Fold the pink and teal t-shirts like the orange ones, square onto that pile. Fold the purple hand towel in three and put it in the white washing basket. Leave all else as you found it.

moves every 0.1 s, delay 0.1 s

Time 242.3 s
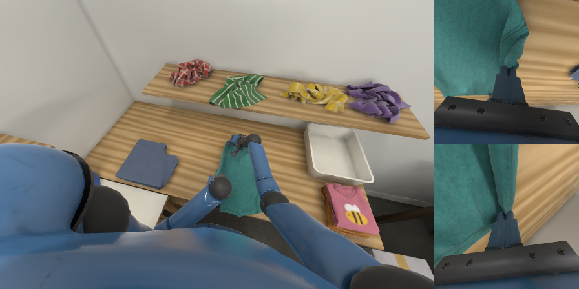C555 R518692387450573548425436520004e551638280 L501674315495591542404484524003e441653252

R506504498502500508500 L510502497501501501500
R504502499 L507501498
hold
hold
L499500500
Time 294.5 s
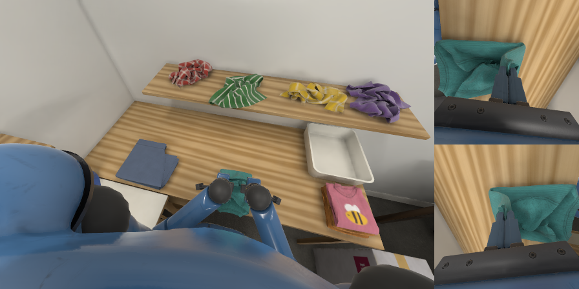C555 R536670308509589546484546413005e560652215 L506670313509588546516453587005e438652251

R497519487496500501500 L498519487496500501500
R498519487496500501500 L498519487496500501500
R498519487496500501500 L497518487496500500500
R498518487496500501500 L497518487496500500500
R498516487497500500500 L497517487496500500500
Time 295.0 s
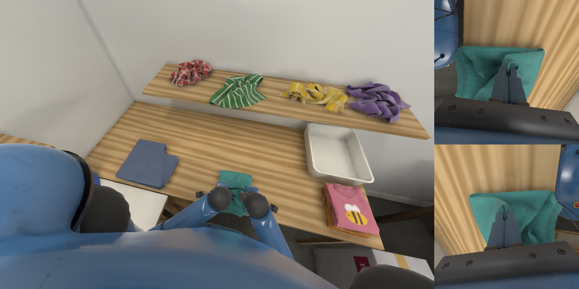C555 R535681300508592539483539410005e564650209 L505680306507592539517460590005e433651248

R497515486498500500500 L498515486
R497514486498500501500 L498514486498500501500
R498513487497500501500 L497513487498500501500
R499508492 L498508492498500500500
hold
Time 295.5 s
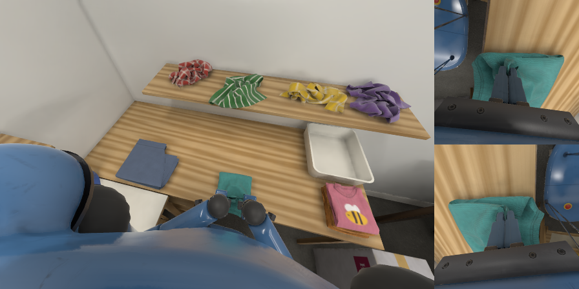C555 R533689293507594534483535408005e568648204 L503689298506594535517465592005e427650248

hold
hold
hold
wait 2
L500500501
hold
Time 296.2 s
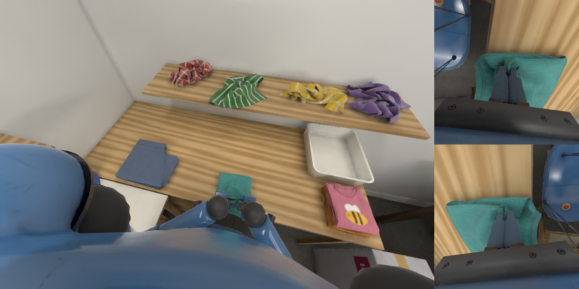C555 R533690292507594534483534408005e568648204 L503690298507594534517466592005e427650248

hold
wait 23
R500501501499500500500 L502500501499500500500
R501502503497500500500 L503501502497501501500
R501502503497500501500 L502502502496501501500
R501501502497500501510 L502502502497500501510
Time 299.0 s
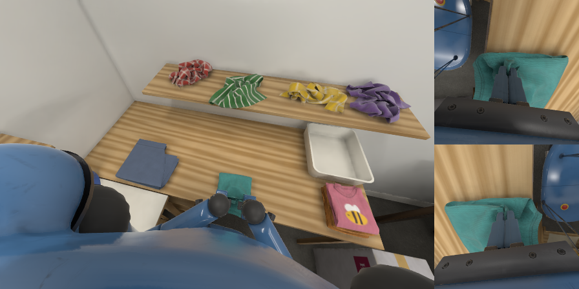C555 R533690293506595531482532407005e567649205 L504690299506595531518469593005e429650248

R501501501497500501506 L501501501497500501506
R500500500496500501517 L500499500497500500517
R500499500496500500500 L500499500497500500500
R500499500496500500524 L500499500496500501532
R500499499495500501500 L500499499494500501500
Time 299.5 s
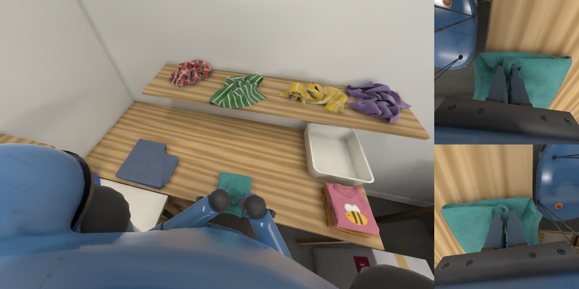C555 R534690293505597525482525405011e564650208 L504690299505597525519474595011e432651248

R500499498493499501540 L500499497493499501540
R500499497492499501540 L500499497493499502530
R500499497492500502540 L500499497492500502532
R499499498493500502540 L499499497492500501500
R500499498492500501540 L499499498492500501520
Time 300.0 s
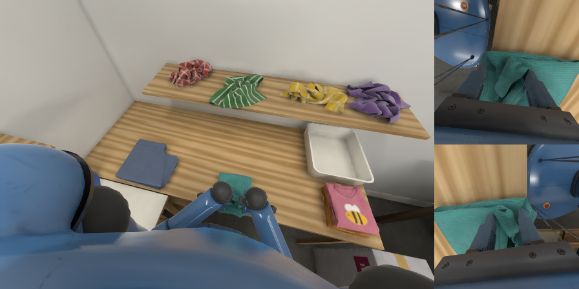C555 R534690292502599511482511402055e560651213 L504690297502599510518490598072e438652250

R500499498492500501533 L499499498492500502500
R500499499493500501500 L500499499493500502500
R499499499496500501500 L501499499496500501500
hold
hold
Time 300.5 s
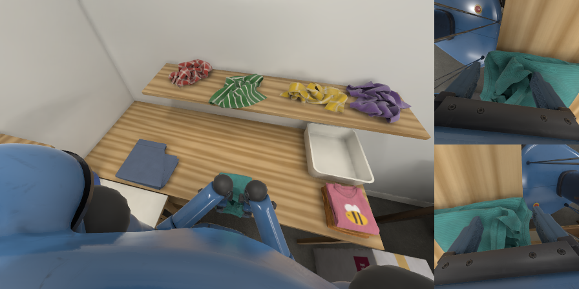C555 R533689291500600501482501402088e558652218 L504689297500600500518500598088e442653251

L499500500
hold
L500500500
R501500501499500500500
R502501504 L501501503
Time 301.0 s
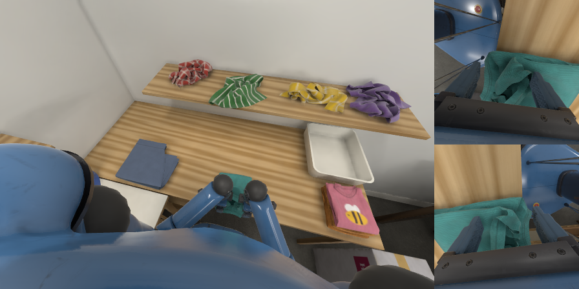C555 R534689291500600500482500402088e557652218 L504689297500600501518500598088e442653251

R502503506 L501504506499500499500
R501507504 L500508505
R500510501 L500510502
R500512499 L500511500
R500511499 L500511499
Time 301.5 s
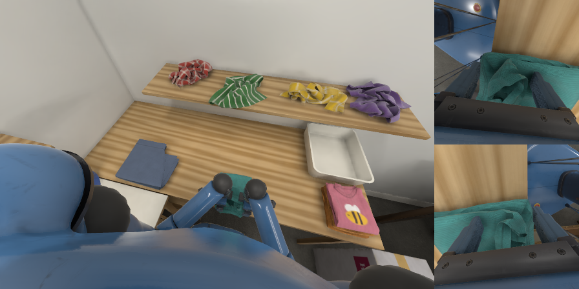C555 R534694293500600500482500402088e557652218 L504694298501600500518500598088e442653251

R500506500 L500506499
hold
L500501500
hold
hold
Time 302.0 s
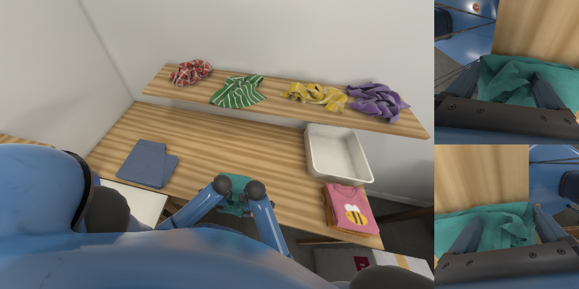C555 R534695293500600500482500402088e557652218 L504696298501600500518500598088e442653251

hold
R500501500
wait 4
R500501499
R500501498499501500500 L499501498
R499501495 L498501496
R498501493499502500500 L498500495500501501500
R498501492 L498500494500502501500
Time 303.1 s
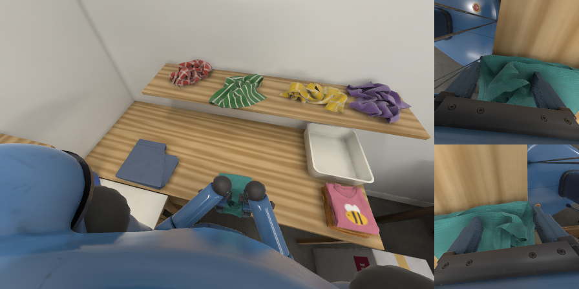C555 R534696292500600500481500402088e558652217 L504696297501600500519500598088e441652250

R498501492500501500500 L498501494499502500500
R498501492500502500500 L499501495
R498501492499502500500 L499500495500501500500
R498501492 L498500494500502500500
R498501492499501500500 L498501494499502500500
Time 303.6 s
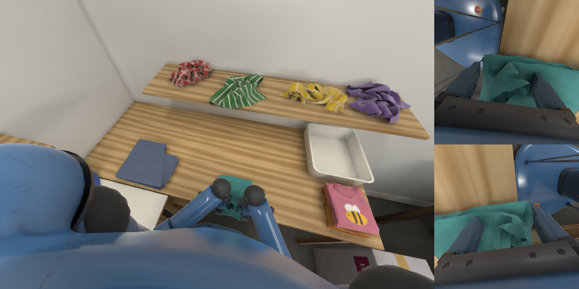C555 R533696288500600500478501402088e559652214 L503696295500600500521500598088e439652249

R498501493499502500500 L498501494
R498501493499502500500 L498501494499501500500
R498501492499502500500 L498501495500502500500
R498501494 L499501496
hold
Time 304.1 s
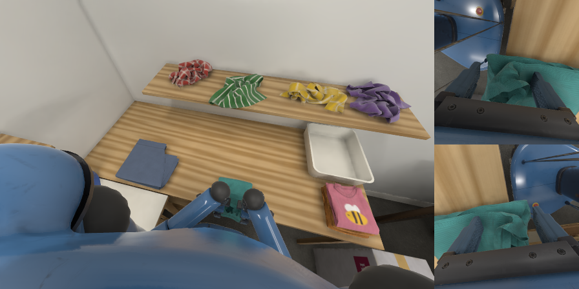C555 R532696285500600500475500403088e561651212 L502696292501600500524499597088e436652248

hold
hold
hold
R500496499500500502500 L500495500498500499500
R499491500500500503500 L501489501498500498500
R498490501500500504500 L502489502498500497500
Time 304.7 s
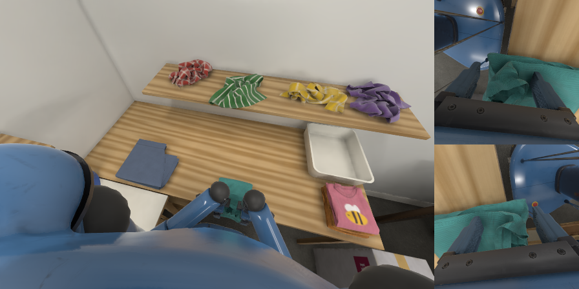C555 R531694284499600500475500403088e561651211 L502694291502600499525500597088e436652248

R498491502500500504500 L502491502498500497500
R496493504501500506500 L504493502498500494500
R494495506502500509500 L507495503498500491500
R493497506503500510500 L508497503498500490500
R494498505503500509500 L507498502498500491500
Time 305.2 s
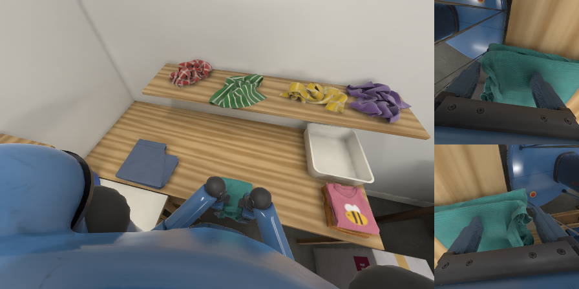C555 R529690286484599503475499403088e559651210 L505690293515599495525501597088e436652246

R495503503502500506500 L505503500498500494500
R497507500501500504500 L503506498499499496500
R498505496 L501505496
R498502494 L499502495
R498500494 L498501493
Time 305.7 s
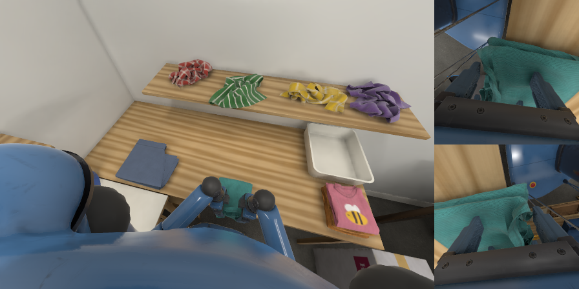C555 R527692286478597505475499403088e559650207 L506692292522597493524501597088e435651244

R498500492 L498500492
R498500490 L497500490
R497500488 L497500488
R496500486 L497500486
R497500486 L497499486
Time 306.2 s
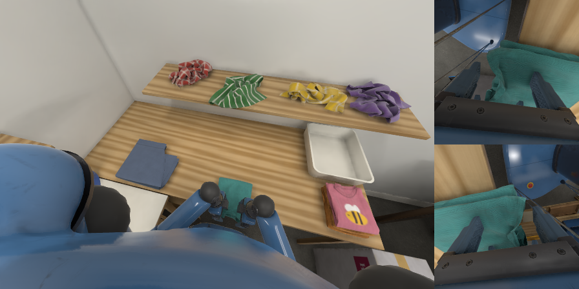C555 R525692280478597505475500403088e563648202 L505692286522597494524501597088e429650242

R498500491 L497500491
L499500497
hold
hold
hold
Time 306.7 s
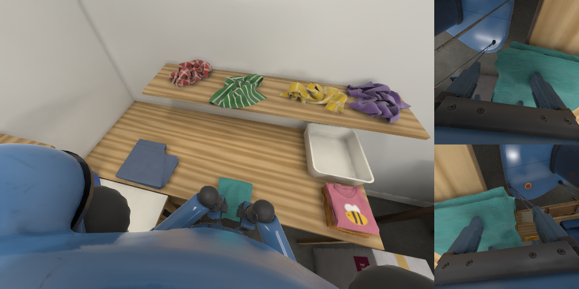C555 R525692278478597505475500403088e564647200 L504692283522597494524501597088e427649241

hold
hold
hold
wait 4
R503494499499500495500 L496495500502501505500
R506489498497500489500 L492490501503501510500
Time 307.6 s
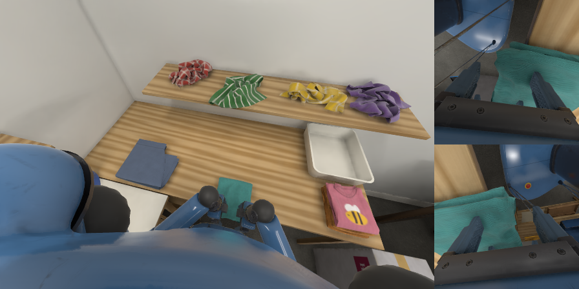C555 R525692278478597505475500403088e564647200 L504692283522597494524501597088e427649241

R507487498497500487500 L491488501503500512500
R507488498497500488500 L492489501503500512500
R504493498498500493500 L495493501502500507500
hold
R500500499
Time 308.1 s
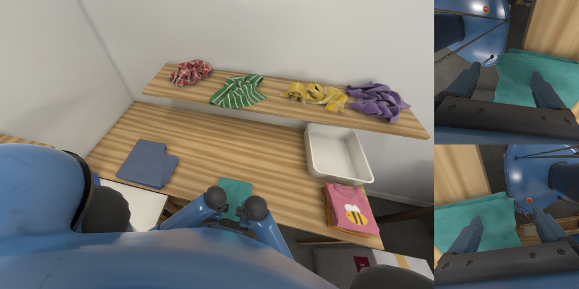C555 R528687277497600501475500403088e565650208 L500687284504600499525500597088e431651246

hold
B499500500
B491500500
B478500500
B462500500
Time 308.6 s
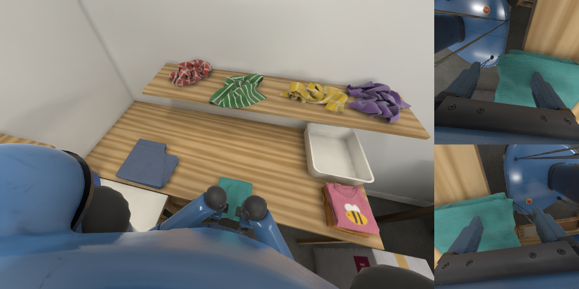C555 R528687276497600500475499403088e564649204 L500687283504600498525501597088e430651243

R499498495 L499498495501500500500 B451500500
B445500499
B446500499
B453500500
B465500500
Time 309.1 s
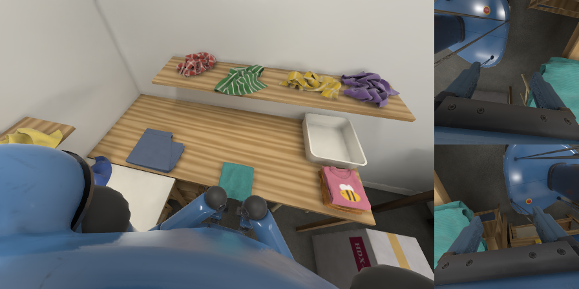C554 R528687277497600501475500403088e565650209 L500687285504600499525500597088e432651248

B479500500
hold
hold
R503506510507500499500 L502506511507500498500 B500500500
R505510517514500497500 L503510517514500496500
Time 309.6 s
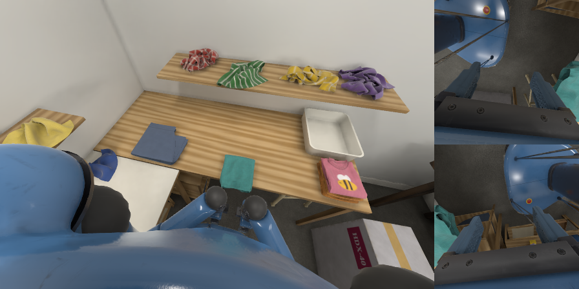C555 R528687277497600501475500403088e565650208 L500687284504600499525500597088e431651247

R505510516517500496500 L503509515516500496500
R504508514518500496500 L503508515517500496500
R505509517517500496500 L503510517517500495500
R506509519517500496500 L504510519517500495500
R506509519517499496500 L504508519517500495500
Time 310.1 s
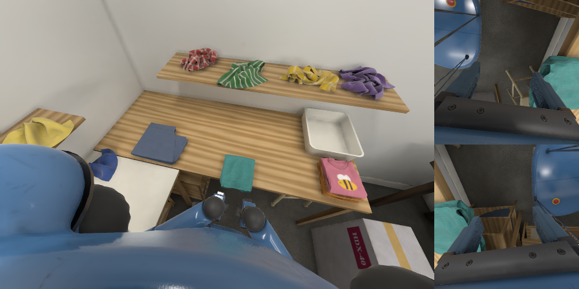C555 R531693287504594533477533409088e574646202 L502693295512594531523467591088e421648246

R505508518517499497500 L503507517517500495500
R504506517517500497500 L503506516517500496500
R504505516517500496500 L504506516516500496500
R505506516517499496500 L504506517516501495500
R505506517517499497500 L504505517516501495500
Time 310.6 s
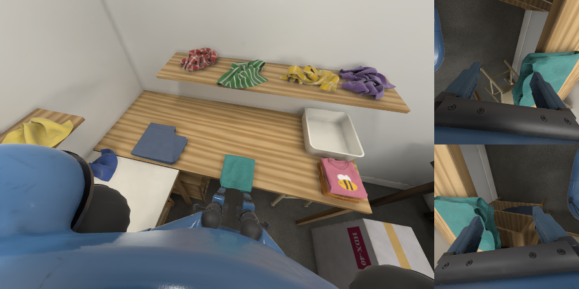C555 R534697297510579561481562424088e580644200 L504697304520578559519438576088e416646248

R504504517517499497500 L504504517516501495500
R504503516517499497500 L504504516516501495500
R504504516516499497500 L503504516516501495500
R504504516516499497500 L504504517516501495500
R504503518515499497500 L504504518515501496500
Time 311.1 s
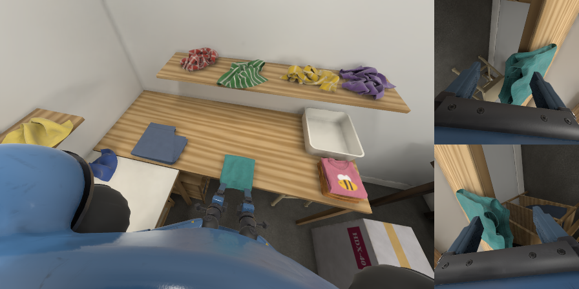C555 R536699305513557581486582444088e581644201 L506699312527557577514418556088e415646248

R505503519514500497500 L504503519514501496500
R505503519514500497500 L505503519513500496500
R504503519512500497500 L505503518512500497500
R503502511507500498500 L503502511507500499500
L500501504502500500500
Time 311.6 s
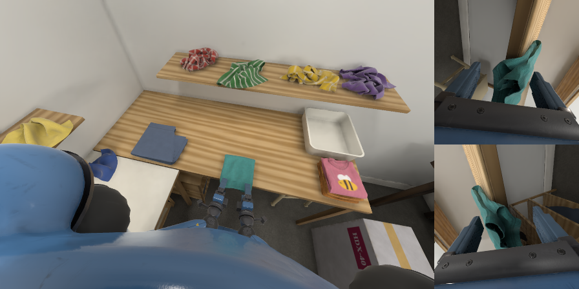C555 R538701315515534593492594467088e574647204 L509701322532533589508406532088e421648248

L500499500
R500499500
hold
hold
R503500508501500500500 L502500508502500499500
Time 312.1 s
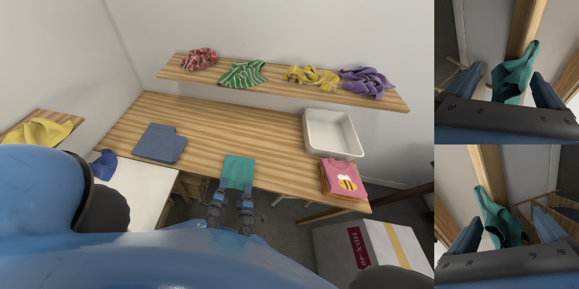C555 R538701316515531594492595469088e574647204 L509701323532532589508405531088e422649248

R505500515502500499500 L504499515503500499500
R504499513503500499500 L503499514
R502498508503500500500 L502498509502500499500
R501495504502500500500 L501494503503500499500
R500491501502500499500 L500491500503500500497
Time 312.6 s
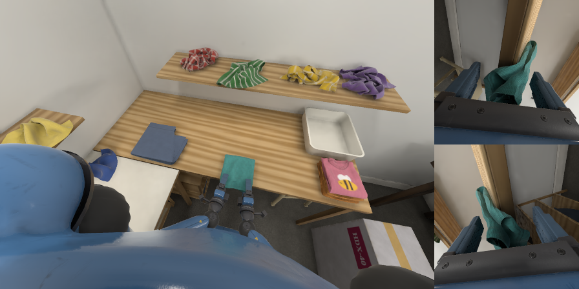C555 R540700321515527595493596474088e569648205 L511700329532527591506404526088e426649246

R499492497 L499492497
R499494495501500500496 L499494496
R499495495 L499495495
R499496495500501500495 L499496494
R498496495 L499497494500500499495
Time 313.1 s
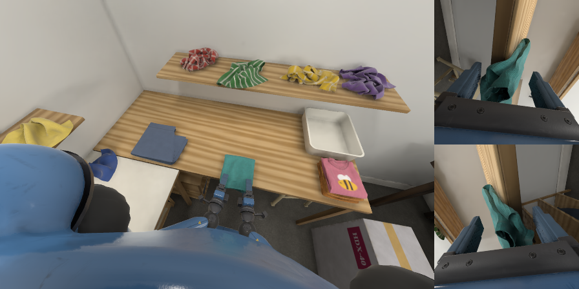C555 R540697319515526595494597475083e572647204 L510697327532525591507403525085e423649247

R498496495500500500495 L498496495
R499495495 L498495495500500500496
R499495495500500500495 L499495495
R499495495 L499495496500500500495
R499495496500500500495 L499494496
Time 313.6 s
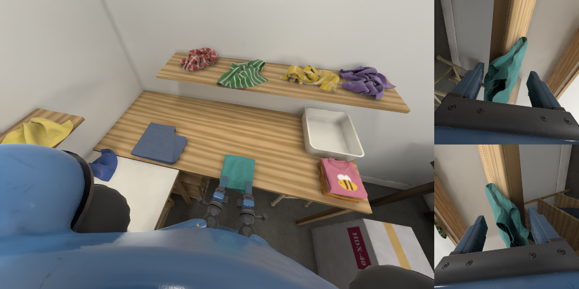C555 R539695317516526595494597475073e574647203 L509695324533525591506403525071e421648247

R499494496 L499494496500500500495
R499494497500500500494 L499494497
R499496498 L500496498500500500496
hold
hold
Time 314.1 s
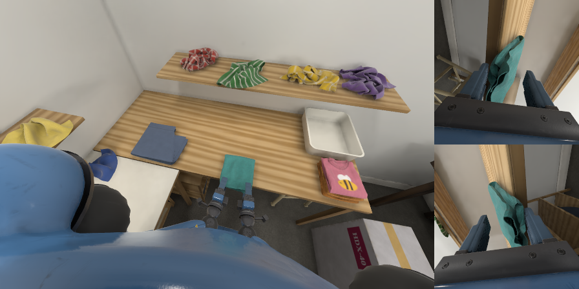C555 R538692315515526595493597475062e576646203 L509692322533526591506403525062e419647248

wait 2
R500500501500500500497 L500500501
R501501504 L501501504500499500497
R502502507 L501502507
R502502508 L502502508
R502502508 L502502508
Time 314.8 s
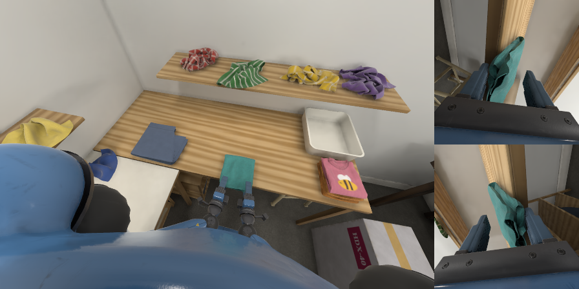C555 R539693317516526595493597475060e575646203 L509693325532526591506403525062e420648247

R502502508500500500497 L502502508500500501497
R502501507500500500495 L501502508500500501495
R502501504500500500494 L501501505500500500495
R500501501 L501501501499500500495
R500500500499500500494 L500500499499500500495
